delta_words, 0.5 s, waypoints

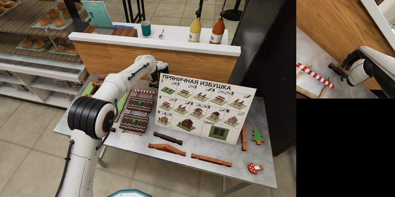R -7 778 718, 16 99 -4, 24 0 97, 23, tips 21 44 177, 34 88 178, 9 88 178, -14 58 94, -31 56 85. Base. Camera 837, -7 80 60, 100 9 0

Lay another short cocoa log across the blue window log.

R down 28 tipaway 0 open 1t500500500i500500500m500500501r500500500l501500499 B500500500
